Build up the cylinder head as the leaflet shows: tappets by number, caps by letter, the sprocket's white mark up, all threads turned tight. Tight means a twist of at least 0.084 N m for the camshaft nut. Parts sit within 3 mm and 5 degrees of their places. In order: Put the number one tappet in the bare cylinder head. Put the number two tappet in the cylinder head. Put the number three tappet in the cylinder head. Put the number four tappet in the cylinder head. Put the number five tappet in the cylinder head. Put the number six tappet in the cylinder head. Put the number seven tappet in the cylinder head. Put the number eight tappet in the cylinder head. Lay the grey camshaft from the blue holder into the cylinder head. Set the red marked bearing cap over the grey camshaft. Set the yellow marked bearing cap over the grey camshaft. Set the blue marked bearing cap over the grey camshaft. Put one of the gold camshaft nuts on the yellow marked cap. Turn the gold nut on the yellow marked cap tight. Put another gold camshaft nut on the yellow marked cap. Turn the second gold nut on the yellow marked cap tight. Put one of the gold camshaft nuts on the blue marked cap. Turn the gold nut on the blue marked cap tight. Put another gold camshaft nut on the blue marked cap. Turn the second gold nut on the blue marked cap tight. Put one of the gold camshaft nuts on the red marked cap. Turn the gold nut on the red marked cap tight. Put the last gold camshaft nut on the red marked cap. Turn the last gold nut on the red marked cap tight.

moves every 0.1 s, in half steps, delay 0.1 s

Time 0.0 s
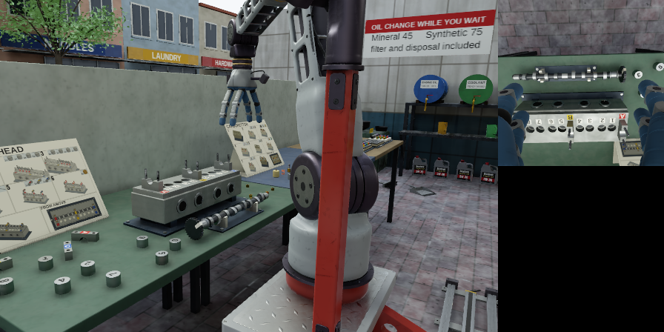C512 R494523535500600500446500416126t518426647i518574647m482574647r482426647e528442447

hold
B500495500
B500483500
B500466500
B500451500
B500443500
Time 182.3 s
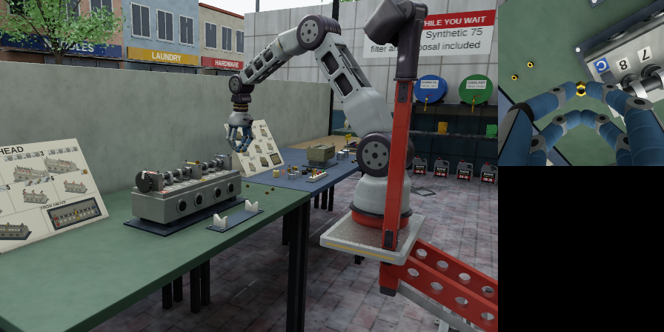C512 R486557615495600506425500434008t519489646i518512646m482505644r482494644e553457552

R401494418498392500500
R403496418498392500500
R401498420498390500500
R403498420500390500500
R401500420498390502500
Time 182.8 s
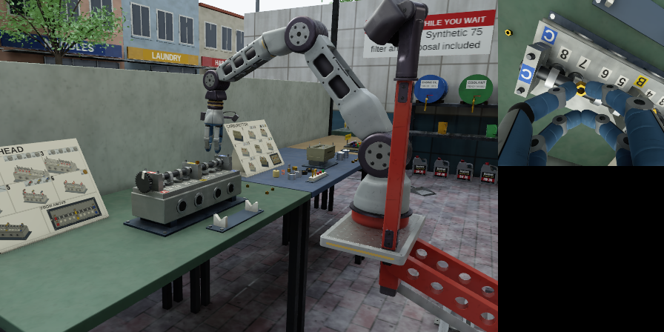C512 R461556594494600500510500400007t519489646i518512646m482505644r482494644e541462546

R407502421498396502500
R414506429498406500500
R430510443500424500500
R449516459500444502500
R471516477500466502500
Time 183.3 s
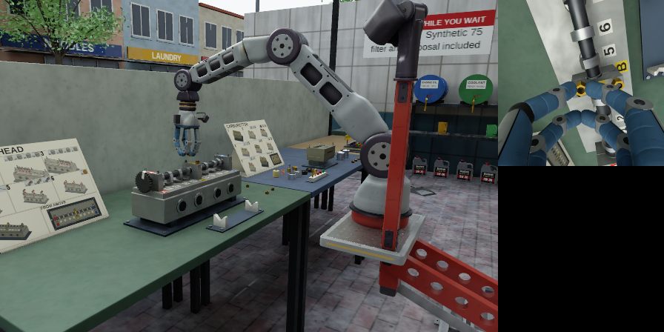C512 R442558577496600495574500433007t519489646i518512646m482505644r482494644e528470542

R489510489
hold
hold
R500500502498500500500
hold
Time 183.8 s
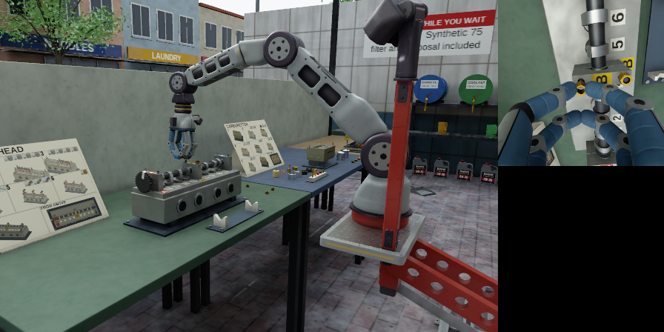C512 R441559576496600495579500438007t519489646i518512646m482505644r482494644e527471542

hold
R500502500
R500504500
R500506500
R502506500
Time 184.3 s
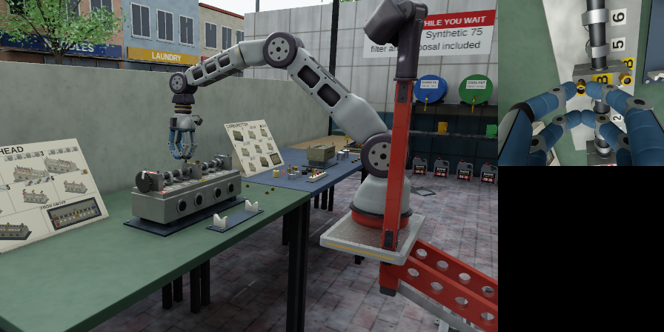C512 R441560576496600494579500438007t519489646i518512646m482505644r482494644e527472543

R500508500
R500508502502508500500
R494506505502546500500
R491502511502586500500
R492502515500612500500
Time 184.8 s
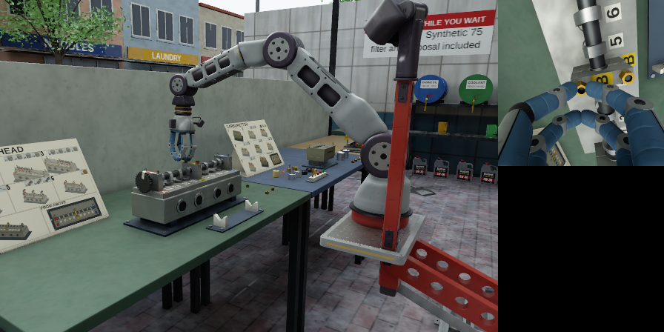C512 R440561577495600496558500418007t519489646i518513646m482505644r482494644e527472542

R494502517500618500500
R498502516500620500500
R500502516500618500500
R504502516500618500500
R508502515502618500500
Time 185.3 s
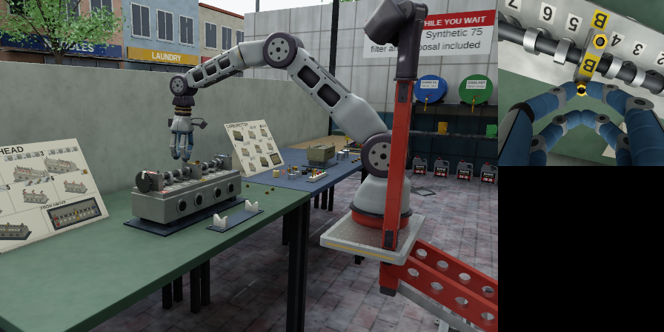C512 R440561581494600502461499408007t519489646i518513646m482505644r482494644e527472543

R509500513502618500500
R511502511502618500500
R513502507500618500500
R515502504500620500500i500480491
R514500502500620500500m500485492r500514493
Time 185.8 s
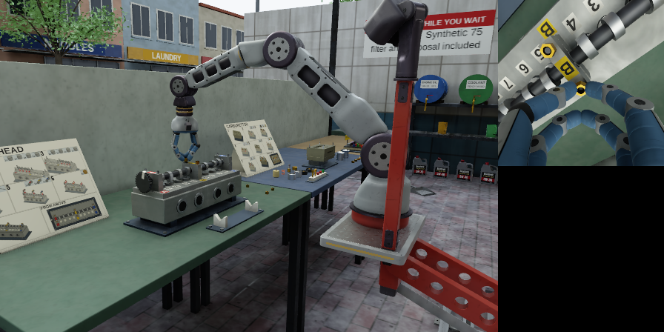C512 R443561583499600506401500485007t519489646i518512646m482505644r482494644e527472542

R514502499502618500500t499514494i500479490
R513502495502618500500i500480491
R513500493502618500500
R511502491500620500500
R509502487500620500500
